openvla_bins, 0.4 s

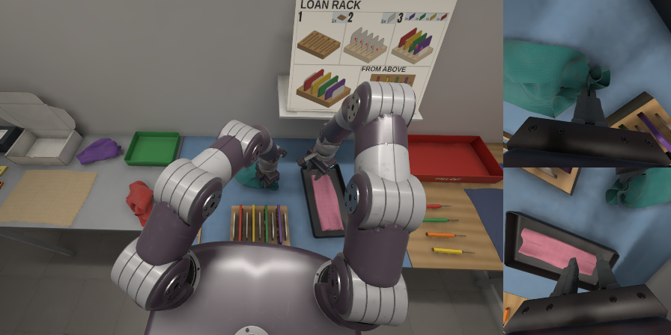R 240 21 857, 0 53 84, -58 -69 43, 34. L 61 67 943, 0 53 85, 56 70 -44, 3. Base. Head 5 57. Camera 1676, 0 -54 -84

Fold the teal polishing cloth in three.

128 128 128 128 128 128 93 108 113 127 128 138 143 1 128 128 128 128 128
